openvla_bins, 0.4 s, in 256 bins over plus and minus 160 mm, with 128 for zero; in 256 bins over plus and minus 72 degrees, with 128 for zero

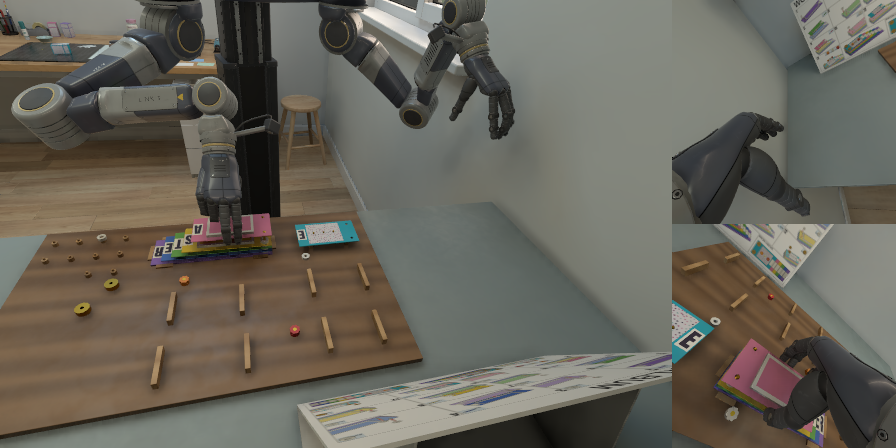R -206 1 687, -11 79 60, 23 61 -76, 69, tips 15 5 124, 24 89 125, 6 89 125, -10 41 61, -22 40 55. L 309 -223 774, -5 80 59, -56 -52 65, 96, tips 15 12 123, 21 -106 124, 4 -106 125, -13 -107 122, -28 -104 102. Base. Camera 1311, 8 -78 -62

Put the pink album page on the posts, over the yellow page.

127 132 130 128 128 128 144 128 128 128 128 128 128 128 128 128 128 128 128 128 128 128 128 128 128 128 128 128 255 128 128 128 128 128 128 128 128 128 128 128 128 128 128 128 128 128 128
